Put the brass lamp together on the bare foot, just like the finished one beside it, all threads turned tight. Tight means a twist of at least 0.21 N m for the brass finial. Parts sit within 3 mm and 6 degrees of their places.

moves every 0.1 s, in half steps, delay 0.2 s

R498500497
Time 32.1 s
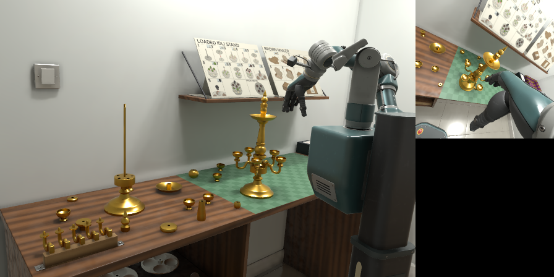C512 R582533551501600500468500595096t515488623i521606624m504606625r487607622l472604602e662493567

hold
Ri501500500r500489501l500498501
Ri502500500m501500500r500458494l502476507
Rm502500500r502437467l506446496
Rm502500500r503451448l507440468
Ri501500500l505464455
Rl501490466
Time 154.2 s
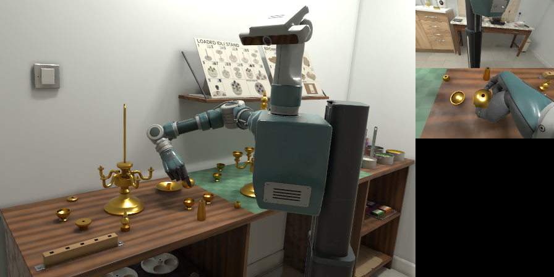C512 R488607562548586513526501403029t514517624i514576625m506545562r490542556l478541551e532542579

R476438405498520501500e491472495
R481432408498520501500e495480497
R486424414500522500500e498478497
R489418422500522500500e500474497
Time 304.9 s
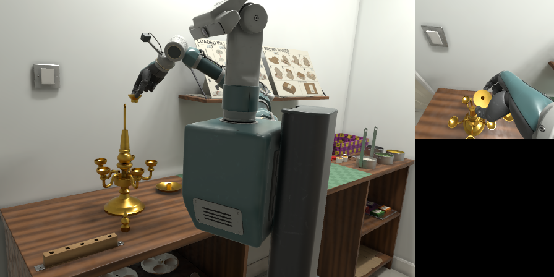C512 R439526553455587478459502591027t515518624i515575625m506545563r490542556l478542551e546523542

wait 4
R502498496
hold
R502498496
hold
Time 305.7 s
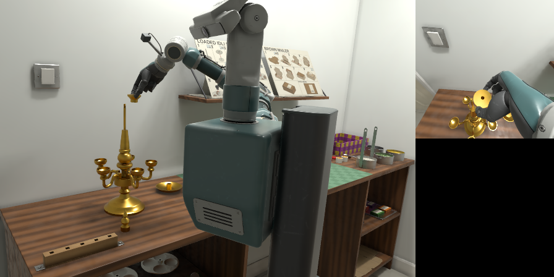C512 R439526553454586478459501591027t515518624i515575625m506545563r490542556l478542551e546523542

hold
R487498487502500499500
R471500479
R464500477
R470500481
R485498487
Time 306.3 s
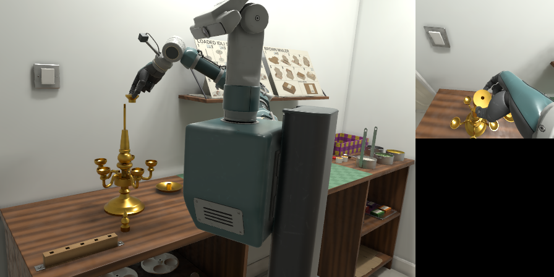C512 R436526551454586478459501591027t515518624i515575625m506545563r490542556l478542551e543522542

R494498492502500499500
R499500496
R500504497
R502506499
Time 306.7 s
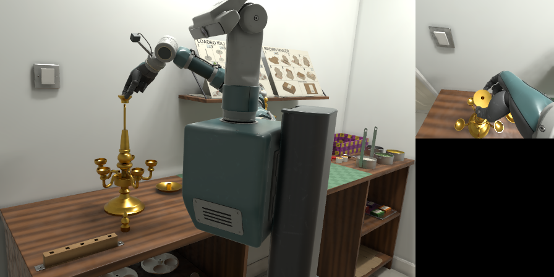C512 R432527549455587479459501591027t515518624i515575625m506545563r490542556l478542551e539521542

R502506499
R500506497
R501506494
hold
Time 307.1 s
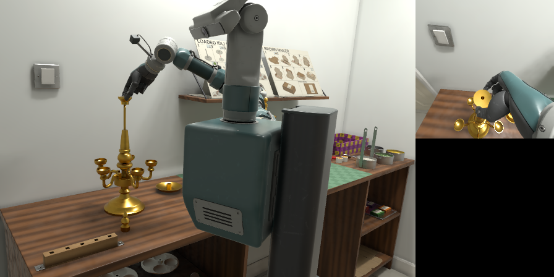C512 R432528549455587479459501591027t515518624i515575625m506545563r490542556l478542551e539522542

hold
hold
R500502497500494500500
R502506499500488500500
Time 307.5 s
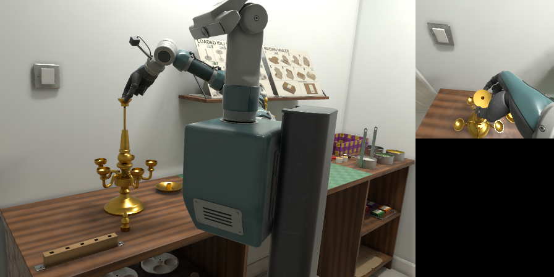C512 R431529549455587479459501591027t515518624i515575625m506545563r490542556l478542551e539522542

R501508502500482500500
R500506500500478500500
R499504498501476502500
R498502497501476502500
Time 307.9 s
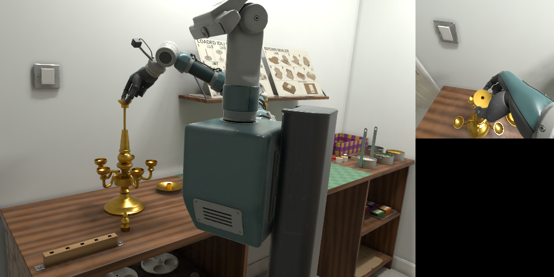C512 R431531549457587475450501587027t515518624i515575625m506545563r490542556l478542551e540524543

R499500496500478500500e503502500
R503498495500476500500
R505496496501474502500
R503498500500474503500
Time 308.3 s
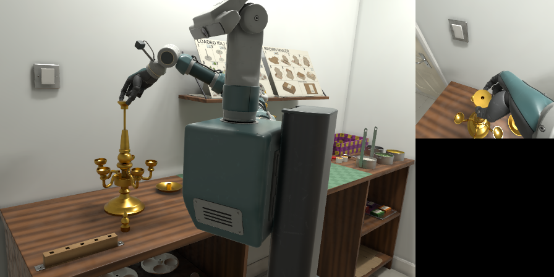C512 R431532549462587468436501577027t515518624i515575625m506545563r490542556l478542551e541525543

R500498500500484500500
R499502498
R499520496
R502544496
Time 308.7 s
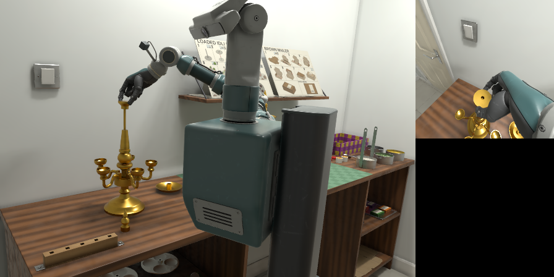C512 R431532549467587463426501567027t515518624i515575625m506545563r490542556l478542551e541526543

R500572497
R500586497
R502568496t500519497r500501500e517520502
R502536496e513508500
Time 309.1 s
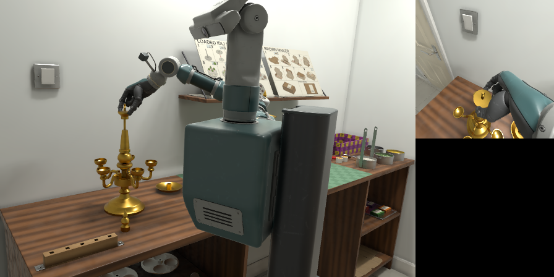C512 R431544549467587463426501567027t515518624i515575625m506545563r490542556l478542551e543530544

R502510496
hold
hold
R500500497t502514497i502485497
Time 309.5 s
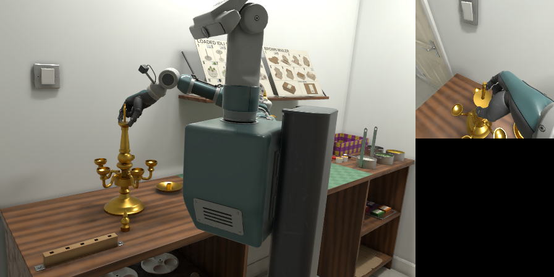C512 R431551549467587463426501567027t514518625i515575625m506545563r490543556l478542551e546533544

Rt501505499i501495499
R503496500t500499500i500501500
R509490505
R524478521t499499500i500502500
R540470538t501504500i500497500m500499512r500497510l501497509
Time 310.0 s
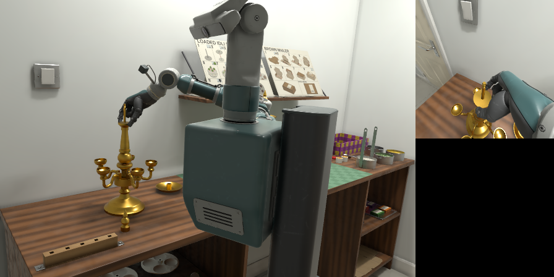C512 R431551550467587462426501567029t515517624i515576625m506545563r490543556l478542551e546533544

R547476547500508500500t502511499i501490499m500499510r500498508l501498507
R551490549500518500500t502518497i501483497m500500504r500500503l501500503
R558516554500528500500t500501500i499499500m500500503r500500503l500500503
R566538558500534500500t499492501i499507501m500500502r500500502l500500502
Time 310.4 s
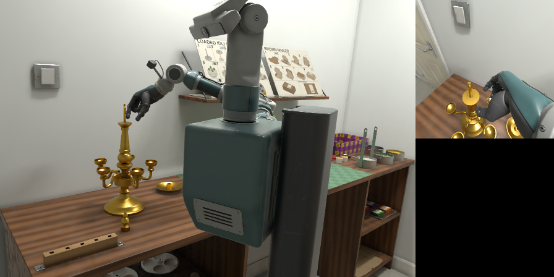C512 R438547557466587463427501568022t515521624i516573625m507543572r490540563l479539557e550533544

R568554558500536500500
R565562553500536500500m500500501r500500501l500500501
R561568549500538500500
R556572545502538499500
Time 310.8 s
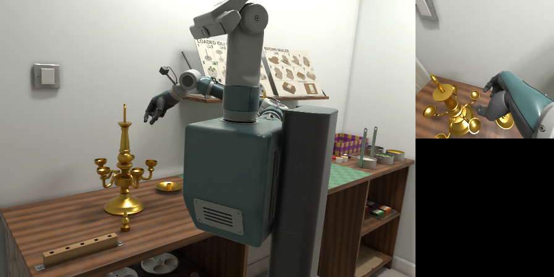C512 R451553570459586472445501583022t515521624i515573625m507543574r490541565l479540559e562537542

R552576540502538499500
R550580537500538500500
R547582534500538500500
R543584532500536500500
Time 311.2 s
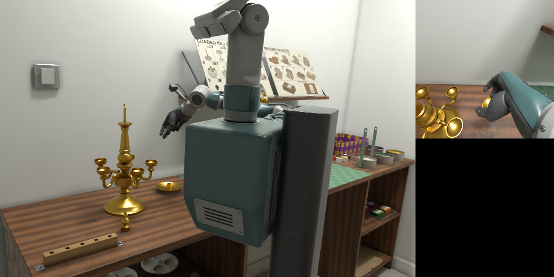C512 R463569581453587484469501595024t515519624i515574625m507543574r490540566l479539560e572541538

R533588530500536500500
R531592529500538500500
R524596527500538500500
R517598528500538500500
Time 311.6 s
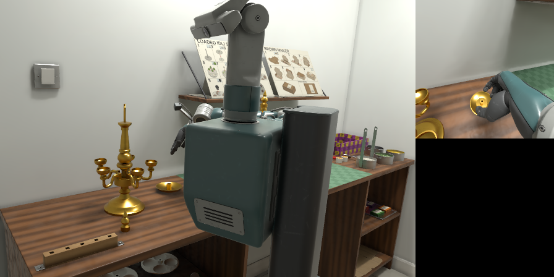C512 R472587589450587497496501600024t515519624i515574625m507543574r490540566l479539560e576543536

R506596523500536497500e452508520
R498588520500534497500e442508523
R493564511500526500500e451508518
R494538505501516502500
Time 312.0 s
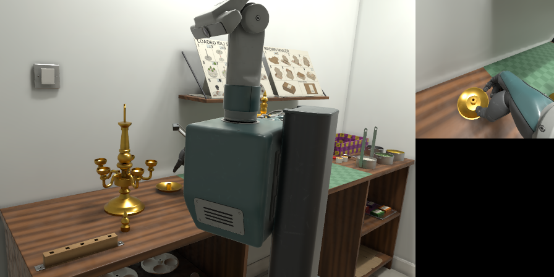C512 R476608595452587511522500597024t515519624i515574625m507543574r490540566l479539560e570545539

R496516501501508502500
R499508498500504500500
hold
hold
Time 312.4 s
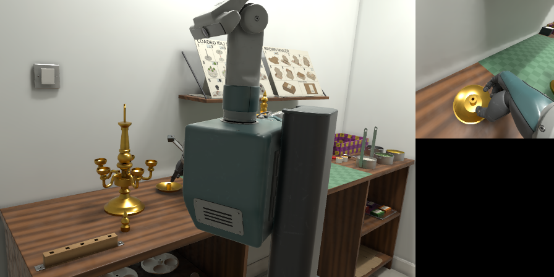C512 R474618598453586518535500594024t515519624i515574625m507543574r490540566l479539560e563546542

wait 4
R499498498
hold
hold
hold
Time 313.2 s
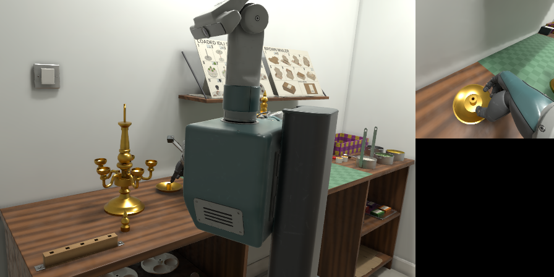C512 R474618598453587518536500593024t515519624i515574625m507543574r490540566l479539560e562547542

R481508505
R463522511t500504500i500498500
R465536510t500506500i500496500
R481542505i500496500
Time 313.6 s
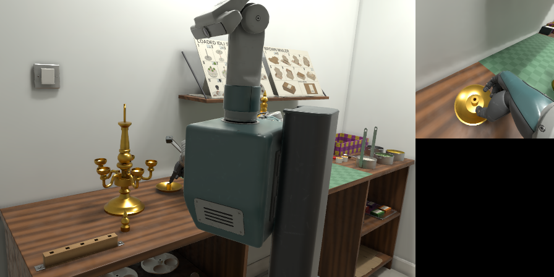C512 R472619599453587518536500593024t515519624i515574625m507543574r490540566l479539560e560547542

R496530501i500496500
R502514499t501506499i501494499m500500499r500500499l500500499
Rt500501500i500499500m499500500r500499500l501500500
R500500497t500506499i500495499r500500499l500500499
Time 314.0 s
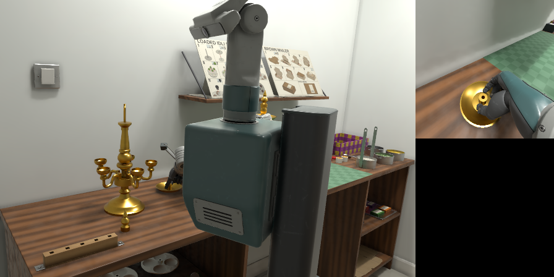C512 R468627601453587518535500594016t515525624i515569625m507543574r490540566l479539560e553550544

Rt501512497i501489497m500500497r500500497l500500497
Rt502520494i503481494l500500497
Rt502523491i503479492m500500497r500500497
Rt502521492m500500497r500500497l501501498
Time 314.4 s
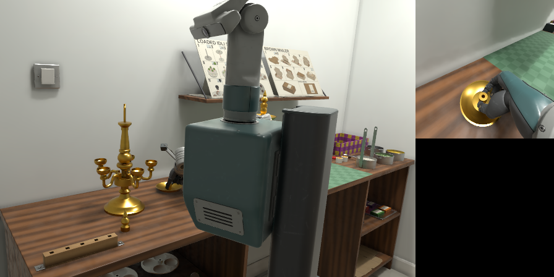C512 R468627600453587518535500594007t515531623i516563624m506543572r490540564l478539557e552550544

R500496497t502522492i503478492m500500497l501501498
R500486497m500500497r500500497l501501498
R500474497t503522492m500500497l500500498
R502460496m500500497r500501497l500500498
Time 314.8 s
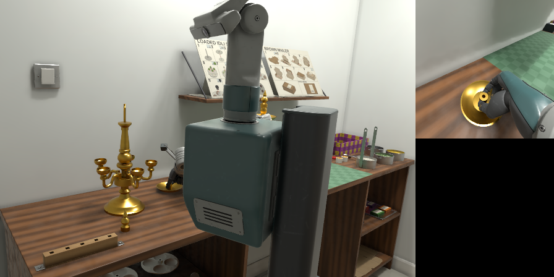C512 R468627601453587518535500594006t515532623i515563624m506543568r490540560l479540555e552550544

R502454496
R500460497m500501498l500501498
R500472497m500501498r499501499
R499482498
